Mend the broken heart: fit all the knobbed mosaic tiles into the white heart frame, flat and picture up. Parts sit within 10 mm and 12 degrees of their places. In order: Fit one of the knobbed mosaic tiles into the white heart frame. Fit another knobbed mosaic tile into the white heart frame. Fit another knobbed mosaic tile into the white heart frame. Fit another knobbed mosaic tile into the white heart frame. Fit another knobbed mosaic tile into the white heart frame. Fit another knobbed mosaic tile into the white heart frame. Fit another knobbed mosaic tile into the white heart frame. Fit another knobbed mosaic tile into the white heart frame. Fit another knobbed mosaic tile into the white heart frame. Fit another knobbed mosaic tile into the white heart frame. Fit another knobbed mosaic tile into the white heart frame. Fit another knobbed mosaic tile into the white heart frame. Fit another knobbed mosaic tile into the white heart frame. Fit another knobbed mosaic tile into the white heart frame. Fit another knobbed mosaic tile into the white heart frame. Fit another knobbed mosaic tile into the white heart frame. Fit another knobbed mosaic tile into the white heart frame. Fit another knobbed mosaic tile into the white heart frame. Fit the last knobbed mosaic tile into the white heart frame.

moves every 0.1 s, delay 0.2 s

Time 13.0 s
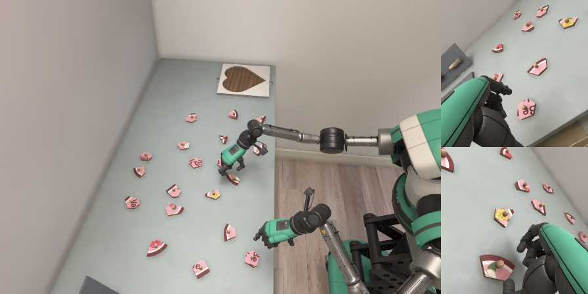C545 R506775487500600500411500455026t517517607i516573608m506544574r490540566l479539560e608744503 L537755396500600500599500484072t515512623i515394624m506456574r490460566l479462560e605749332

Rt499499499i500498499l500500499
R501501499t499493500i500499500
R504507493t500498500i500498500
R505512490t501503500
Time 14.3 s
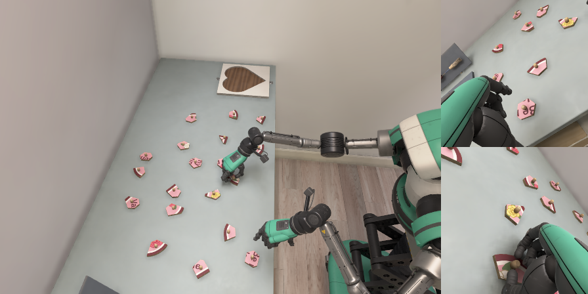C545 R507782484500600500411500455010t517529606i518564608m506543574r490540566l478539559e609749503 L537755396500600500599500484072t515512623i515394624m506456574r490460566l479462560e605750332

R501500500499500500500t500505500
Ri500495500
Ri501495500
Ri500495500
R500499500t500501500i500495500
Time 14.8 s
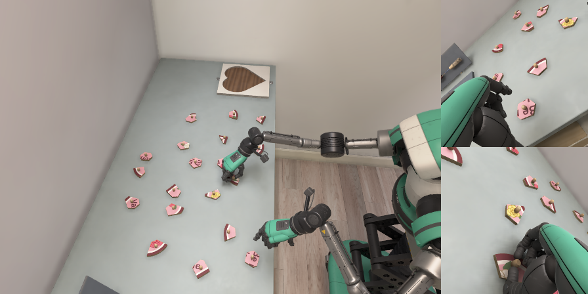C545 R507782484500600499411500455004t517533606i518561608m506543574r490540566l478539559e609750503 L537755396500600500599500484072t515512623i515394624m506456574r490460566l479462560e605750332

Rt500499499i500499499
Rt501501499i501499498m500500497r500500498l501500498
R500498500t501503498i501497498r500500497
R500493500m500500497r500500497l501500497
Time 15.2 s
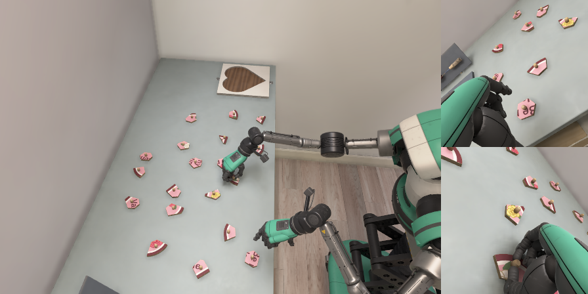C545 R507782484500600499411500455003t517533606i518558608m506543574r490540566l478539559e609749503 L537755396500600500599500484072t515512623i515394624m506456574r490460566l479462560e605750332

R501487500t500503499m500500497r500500497
R501482500501502500500m500500497l500501498
R501479502501507500500i500497499m500500497r500501498
R503481503500517500500r500501498l500501498
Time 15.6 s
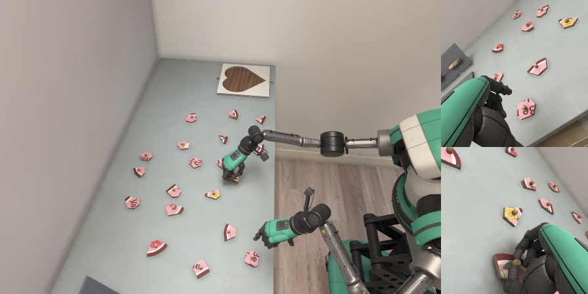C545 R507779484500600499411500455001t518534605i519557608m506544570r490540562l479539556e609748503 L537755396500600500599500484072t515512623i515394624m506456574r490460566l479462560e605750332

R505487505500527500500
R506493507500538499500
R506497509500545499500
R507499508500548500500
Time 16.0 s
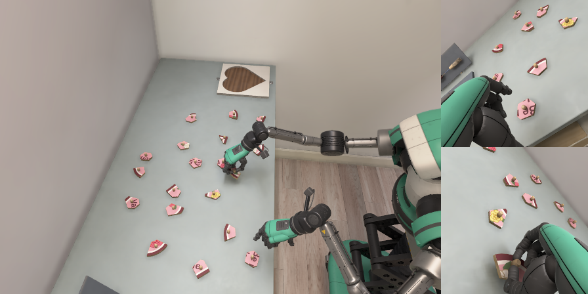C545 R508772485500600500401500485001t518534606i518557608m506544567r490541560l479541554e610751505 L537755396500600500599500484072t515512623i515394624m506456574r490460566l479462560e605750332

R507500507500547500500
R506500507500542500500
R505501506500535499500
R504502504500526499500
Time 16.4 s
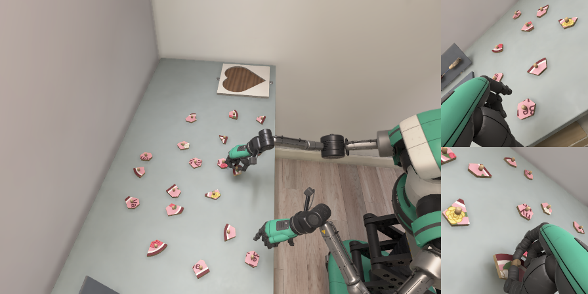C545 R511771489500600499415500552001t518534606i518557608m506544567r490541560l479541554e609751500 L537755396500600500599500484072t515512623i515394624m506456574r490460566l479462560e605750332

R503502503501518499500
R502503502501511499500
R501502501500505500500
hold
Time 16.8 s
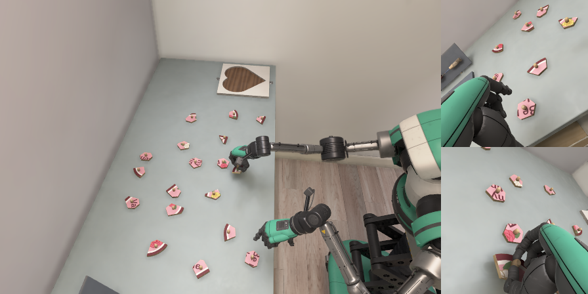C545 R513772491500600500439500579001t518534606i518557608m506544567r490541560l479541554e607748494 L537755396500600500599500484072t515512623i515394624m506456574r490460566l479462560e605750332

hold
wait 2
B502498499
B505495496
B508491494
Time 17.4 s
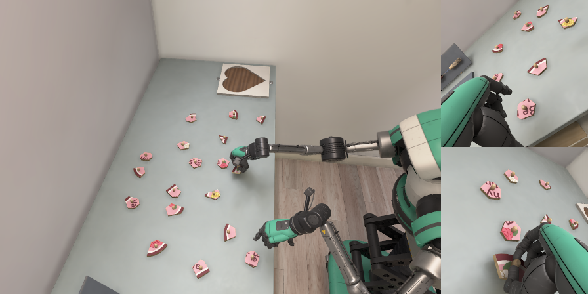C545 R513773491500600500441500580001t518534606i518557608m506544567r490541560l479541554e607748494 L537755396500600500599500484072t515512623i515394624m506456574r490460566l479462560e605750332

B511488492
B514484490
B517481487
B520479486
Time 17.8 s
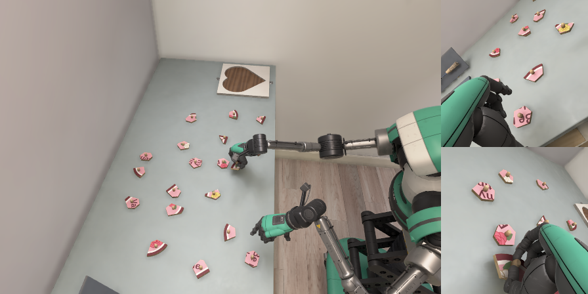C545 R511772500500600500442500582001t518534606i518557608m506544567r490541560l479541554e605748503 L533755404500600500598500482072t515512623i515394624m506456574r490460566l479462560e598750341

B522476484
B524473482
B526471480
R501500501 B528469479
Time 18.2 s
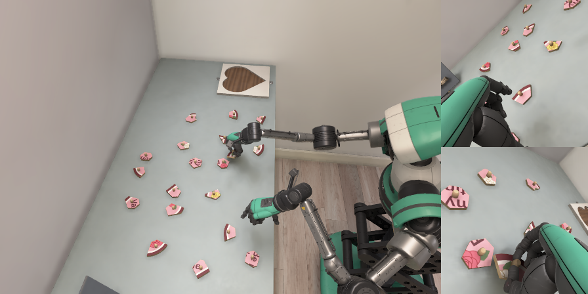C545 R507773519500600500446500584001t518534606i518557608m506544567r490541560l479541554e601748518 L525755423500600500597500477072t515512623i515394624m506456574r490460566l479462560e587750357

B530466478
B532464477
B533463475
B534462474
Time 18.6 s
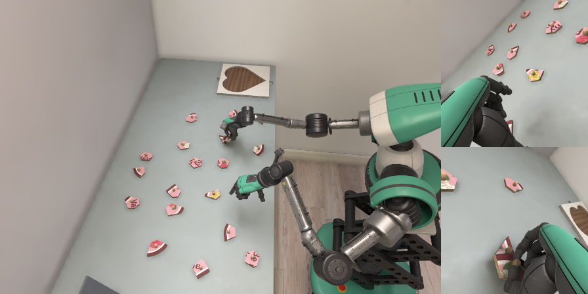C545 R504773547500600500452500588001t518534606i518557608m506544567r490541560l479541554e597748541 L515755450500600500596500471072t515512623i515394624m506456574r490460566l479462560e572750381

B535461474
B536460474
B536460473
B536460473
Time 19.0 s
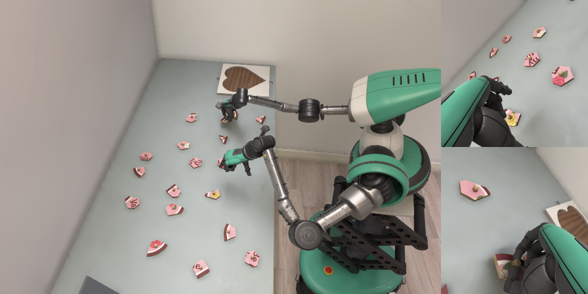C545 R502773580500600500459500591001t518534606i518557608m506544567r490541560l479541554e594748568 L505755483500600500593500463072t515512623i515394624m506456574r490460566l479462560e556750410

B536460473
B535460474
Rt500502500i501496498m500501499r500501499 B535461474
B534462475
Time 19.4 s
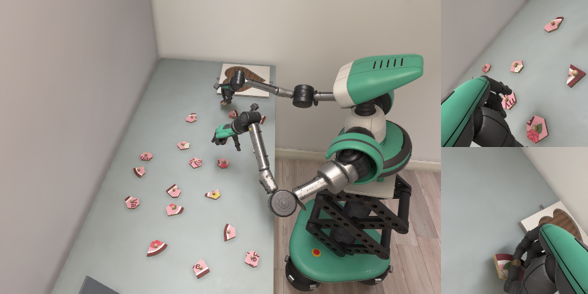C545 R502773616500600500466500594001t518534606i518557608m506544567r490541560l479541554e594748595 L498755518500600500590500456072t515512623i515394624m506456574r490460566l479462560e543749441

B533464475
B531465477
B530467478
B528469479
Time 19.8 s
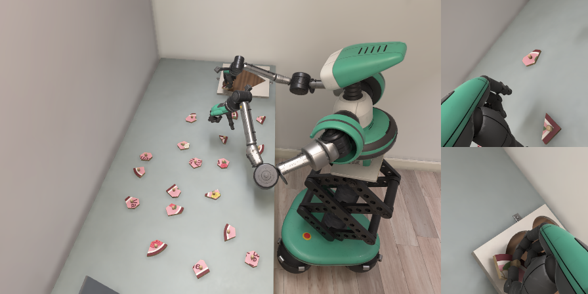C545 R506773649500600499474500596002t517534607i519557608m506545566r490542559l479541553e595748620 L494755551500600500586500449072t515512623i515394624m506456574r490460566l479462560e533750471

B526471480
B523474483
B521477485
B519479486
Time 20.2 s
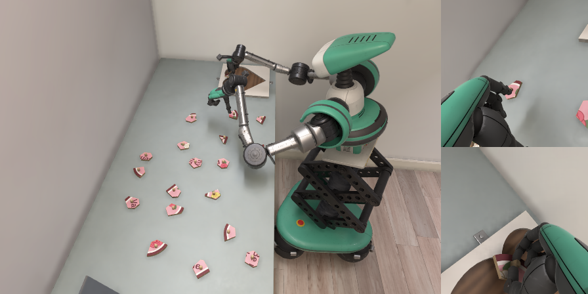C545 R510773672500600500479500598002t517534607i519557608m506545566r490542559l479541553e597748636 L493755576500600500583500444072t515512623i515394624m506456574r490460566l479462560e528750489

B517482488
B513486490
B510489492
B507492494
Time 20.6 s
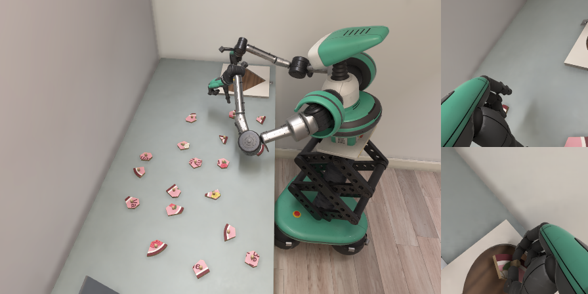C545 R514773692500600499484500599002t517534607i519557608m506545566r490542559l479541553e600748652 L492755596500600500580500440072t515512623i515394624m506456574r490460566l479462560e523750510

B505495497
hold
hold
hold
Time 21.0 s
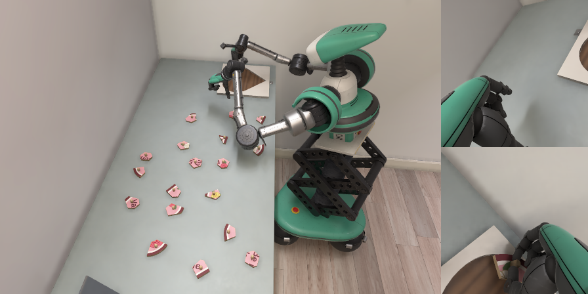C545 R516773698499600500485500599002t517534607i519557608m506545566r490542559l479541553e601748656 L493755603500600500579500439072t515512623i515394624m506456574r490460566l479462560e523749514

hold
hold
hold
hold
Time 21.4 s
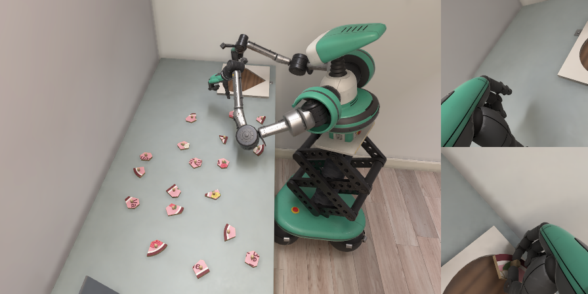C545 R516773697500600500485500599002t517534607i519557608m506545566r490542559l479541553e601748656 L493755602500600500579500439072t515512623i515394624m506456574r490460566l479462560e523749514

hold
R498505501501503498500
R497510501502505497500
R498511501
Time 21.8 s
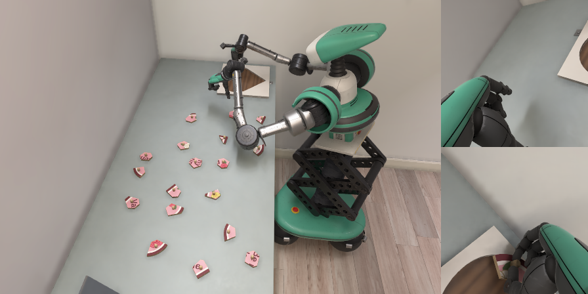C545 R515774698501600500487500599002t517534607i519557608m506545566r490542559l479541553e600747655 L493755602500600500579500439072t515512623i515394624m506456574r490460566l479462560e523750514

R500508500
R501504500
hold
R500500500500500499500
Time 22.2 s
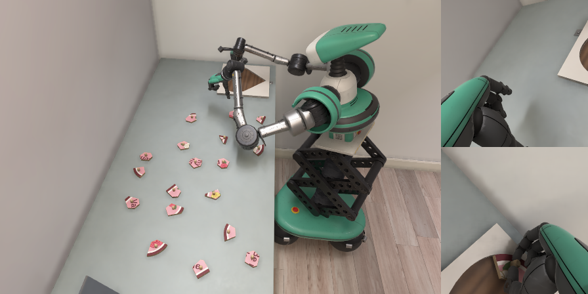C545 R515777698502600501489499599002t517534607i519557608m506545566r490542559l479541553e599747654 L493755602500600500579500439072t515512623i515394624m506456574r490460566l479462560e523750514

hold
hold
R501499500
hold
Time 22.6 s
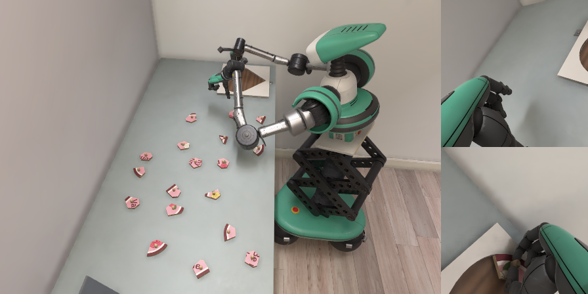C545 R515777698503600501489499599002t517534607i519557608m506545566r490542559l479541553e598746654 L493755602500600500579500439072t515512623i515394624m506456574r490460566l479462560e523750514

hold
R500500500
R500502501499501500500
R501503500
R501503500
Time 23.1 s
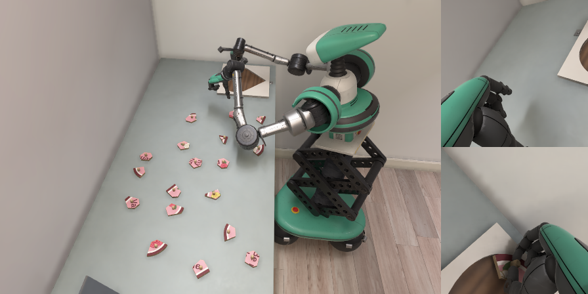C545 R515778698503600501490499599002t517534607i519557608m506545566r490542559l479541553e598746653 L493755602500600500579500439072t515512623i515394624m506456574r490460566l479462560e523750514

R500504501
R500505501t501503498i500497498
R500504501
R500502501
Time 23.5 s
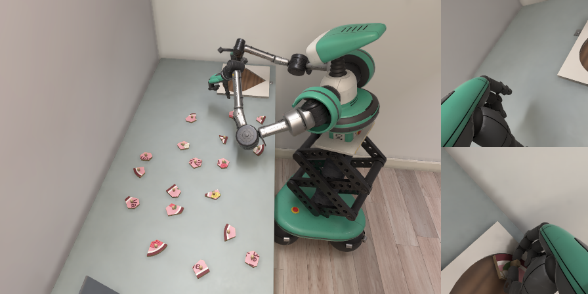C545 R515779698503600500490500600002t517534607i519557608m506545566r490542559l479541553e598747653 L493755602500600500579500439072t515512623i515394624m506456574r490460566l479462560e523750514

hold
hold
hold
R500500500500499501500t500502500i500498499 L495501492500498500500t500497501i500502501
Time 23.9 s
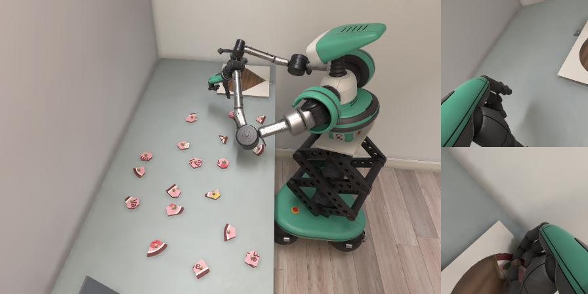C545 R515780699503600500490500600002t518534606i518557608m506545566r490542559l479541553e598747653 L493755602500600500579500439072t515512623i515394624m506456574r490460566l479462560e523750514

Rt500501500i500499500 L490502483500496500500t500492502i500508502
R501500500500500500500t500499500i500501500 L483503471500493500500t500489501i500512501
R500498499 L476504462500491500500t500488500i500511500
R500495499t500498500i500502500 L471505454500489500500t500491498i500507498
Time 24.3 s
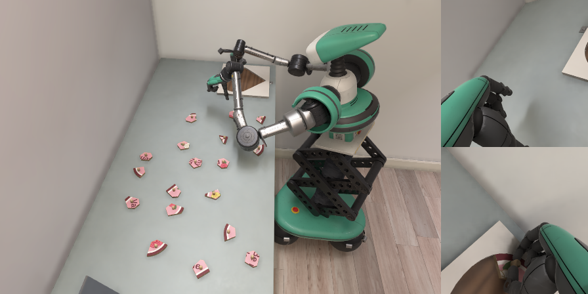C545 R515780699502600500489500599002t518534606i518557608m506545566r490542559l479541553e599748654 L490756599500600500581500442067t515509624i515399625m506456574r490460566l479462560e523749511

R500490500t500497500i499502500 L469506450500488500500t500491493i500508490
R501484500500498500500t500494500i499507500m500500501r500500501l500500501 L468506448500488500500t500488486i500512483
R503480499500495500500t500497500m500500502r500500502 L467506448500488500500t501490485i501510485
R507481499500487500500m500499505l500500502 L467506449500487500500t501491489i501509492e514481470
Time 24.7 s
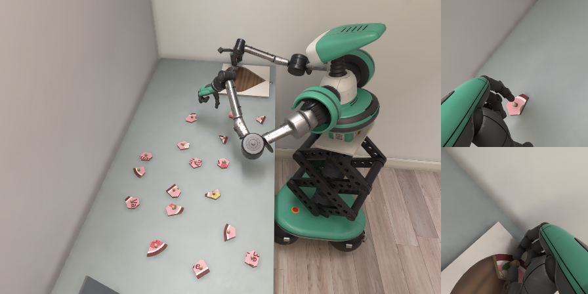C545 R515778698503600501489500599007t518531606i518560608m506545566r490542559l479541553e599746654 L476759577500600500590500457041t516493620i515416620m506456574r490460566l479462560e529746493

R510485498500477501500m500500505r500500502 L468506449500487500500t501489495i501510498
R515488498500467501500m500499505r500500502l500500502 L468505449499488501500i501510499
R518490497499460501500m500500503 L468506449499488501500t501490499i501506499
R517493497499461501500r500500502l500500502 L468506448500487500500t500497500i500501500
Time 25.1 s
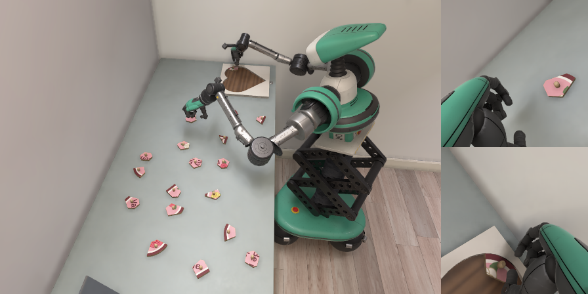C545 R517771698502600501470500595011t518529606i517566608m506544571r490542561l478541555e604751659 L464761557501600501596500473024t517481607i516427608m506456574r490460566l479462560e534739483

R515495498499466502500m500500501e527511518 L468506448500487500500t500500498i501505498m500500499r500500499l500499499
R511496498499475501500r500500502 L467506448500488501500t499504499i500502500m500499500r499500500l500499500
R507497499499484500500l500500501 L467506449500488501500t500498500m500500501
R503498499499492500500r500499501 L467506449499487500500m500500501
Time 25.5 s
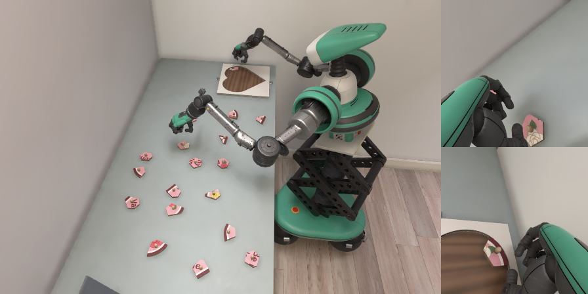C545 R525768696500600501421499561011t518529606i517566608m506543574r490542564l478540558e619759669 L447764532500600501600500494013t517474606i518435607m506456574r490460566l478461559e537734478

Rr500499501l500499501 L468507449499487500500
Rr500499501l501499501 L468508449500487501500t501495498i501507498m500500498r501500499l501500499
R500500500500500500500l501499501 L468507449500488501500t500499500i500501500m500500499r501500500l501500500
L471506454499489500500
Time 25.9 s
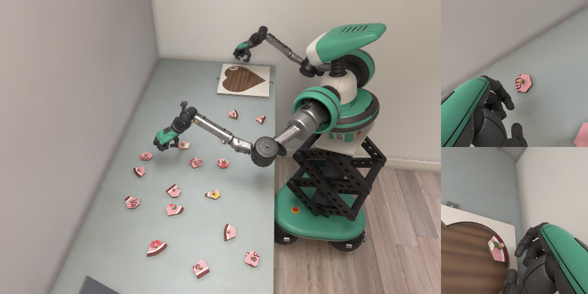C545 R526767696500600500415500552011t518529606i517566608m506543574r490541565l478540558e620759669 L435767512501600501599499510012t517472606i517435608m506456575r489460566l478461560e535737481

L475506462499490500500m500500501
R500500501 L481504474499493501500t500501500
L488502484499496501500i500499500
L494500492
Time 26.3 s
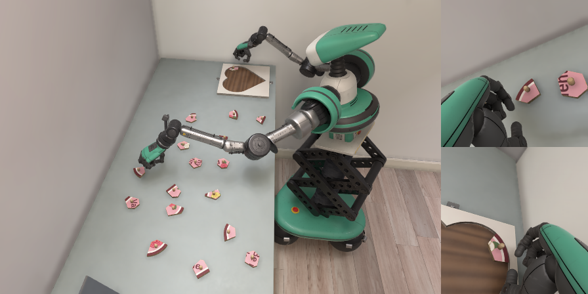C545 R526767696500600500415500552011t518529606i517566608m506543574r490540566l479539559e620759669 L421770490500600501596499528010t517471606i518436607m506457574r490460566l479461560e527738494

hold
hold
hold
hold
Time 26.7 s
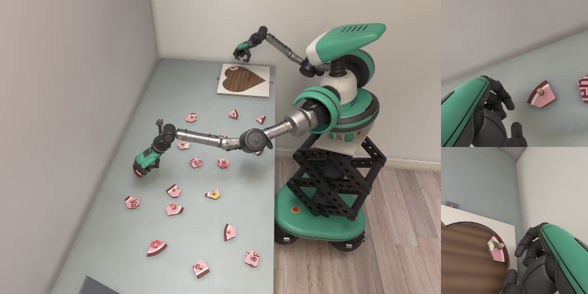C545 R526767696500600500415500552011t518529606i517566608m506543574r490540566l479539559e620759669 L419770487500600501595500530010t517471606i518435608m506457574r490460566l479461560e526737496

hold
hold
L500499501
hold
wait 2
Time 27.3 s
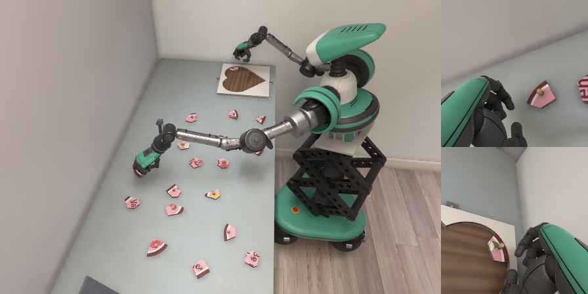C545 R526767696500600500415500552011t518529606i517566608m506543574r490540566l479539559e620759669 L419770487500600500595500530010t517471606i518435608m506457574r490460566l479461560e526737496

B499502498
B494507494
B488513488
B482520482
L501499497500499500500 B477527476
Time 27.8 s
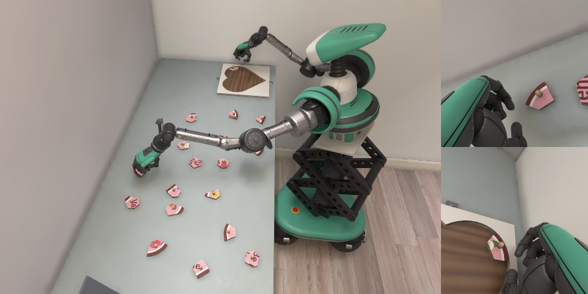C545 R527768696500600500415500553011t518529606i517566608m506543574r490540566l479539559e621759668 L418770488500600500595500530010t517471606i518435608m506457574r490460566l479461560e525737495

B473532471
B470535468
R500499499 B469537467
B468538466
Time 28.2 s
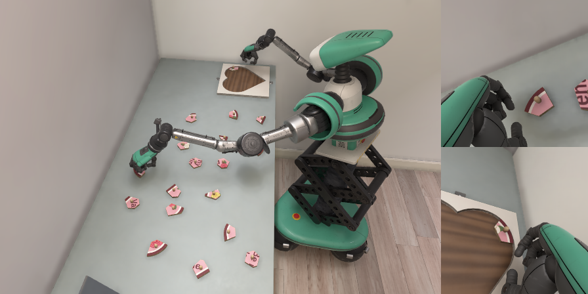C545 R540767687500600500420500560011t518529606i517566608m506543574r490540566l479539559e632759650 L414770489500600500597500523010t517471606i518435608m506457574r490460566l479461560e520737487

B469538467
B471535469
B474531472
B477526476
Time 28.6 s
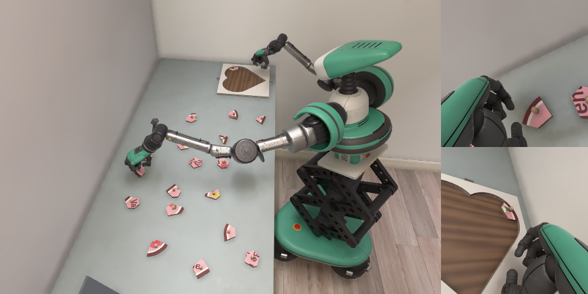C545 R552767677500600500426500567011t518529606i517566608m506543574r490540566l479539559e640759634 L409770490500600500599500514010t517471606i518435608m506457574r490460566l479461560e516737480

B482521481
B488514487
B494506494
hold
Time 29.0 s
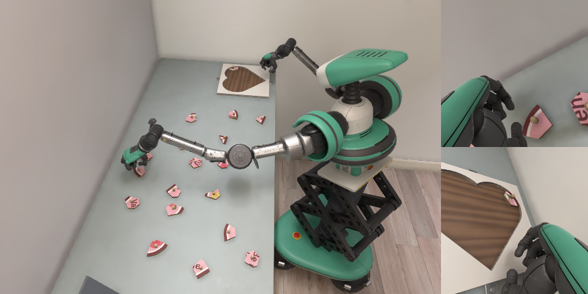C545 R563767666500600500431500572011t518529606i517566608m506543574r490540566l479539559e647759616 L405770492500600500600500506010t517471606i518435608m506457574r490460566l479461560e510737474

hold
hold
hold
L501511502
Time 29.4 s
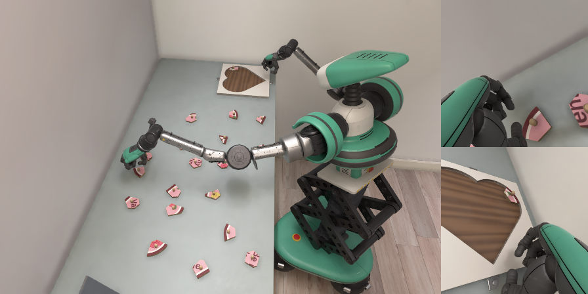C545 R564767667500600500432500573011t518529606i517566608m506543574r490540566l479539559e647759616 L405770493500600500600500505010t517471606i518435608m506457574r490460566l479461560e510737474

L503521506
L502521506
L501517502
L500513500
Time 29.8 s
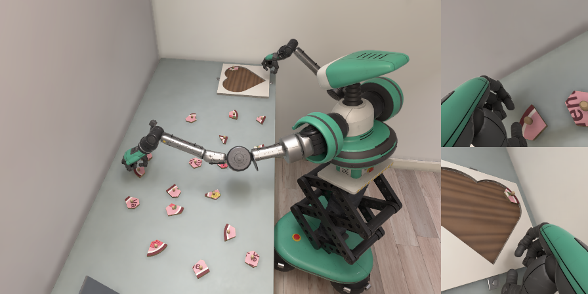C545 R563767666500600500431500573011t518529606i517566608m506543574r490540566l479539559e647759616 L406776494500600500600500505010t517471606i518435608m506457574r490460566l479461560e511740472

L500509499
L500506500
L500503500
hold
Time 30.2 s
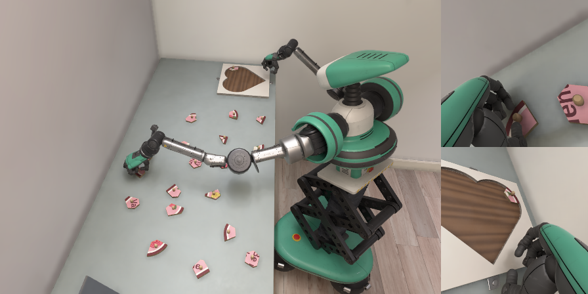C545 R563767666500600500431500573011t518529606i517566608m506543574r490540566l479539559e647759616 L406782494500600500600500505010t517471606i518435608m506457574r490460566l479461560e511742472

hold
hold
R502500491500499500500 L501499501t500495500i500505500
R504500481500497500500 L501499502499500500500
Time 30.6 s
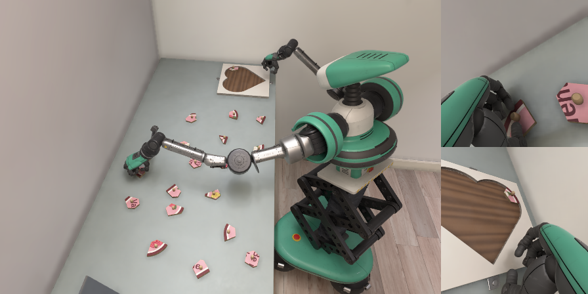C545 R563767666500600500431500573011t518529606i517566608m506543574r490540566l479539559e647759616 L406782494500600500600500505010t517471606i518435608m506457574r490460566l479461560e511742472

R507500469500496500500 L501499501
R509499458500494500500 L501499500501500500500i500505500
R510500449500492500500 Lt500499500
R511500444499492500500 Lt501498500i501505500
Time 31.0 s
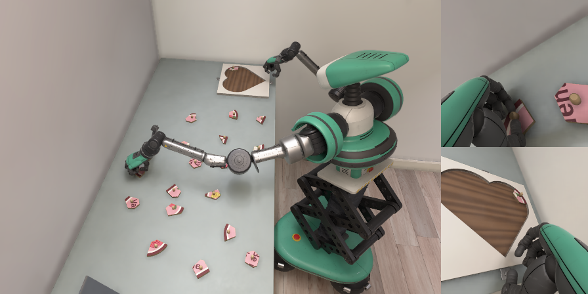C545 R566767653500600501427499568011t518529606i517566608m506543574r490540566l479539559e651765614 L406782495500600500600500505003t517466606i518440608m506457574r490460566l479461560e512742472

R511500442499492499500 Lt500501499i500501499
R511500442499492499500 L500499500t501499498i501502498m500500498r500500498l500500498
R511500442499491499500 L500495500m500500497r500500497
R511500442499491499500 L501489500t500497499i500503499m500500497l500500497
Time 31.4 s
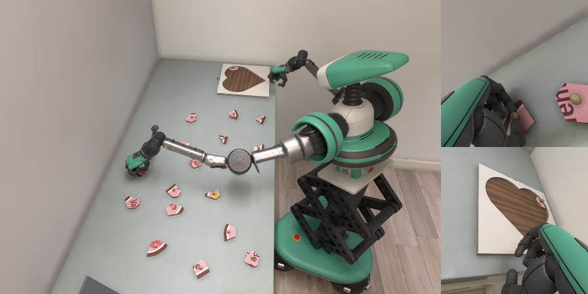C545 R570767632499600501420499560011t518529606i517566608m506543574r490540566l479539559e655771611 L406782495500600501600500505002t517467606i518442608m506457574r490460566l479461560e512742472

R510499447499492500500e503507494 L502482501500502500500m500500497r500500497
R509499455500493500500e506498504 L505479503500505500500m500500497r500500497l500500498
R507500467500495499500e507491510 L514481511500513501500m500500497l500499498
R504500478499497499500e506490510 L524486520500523500500m500500497r500499498l500499498
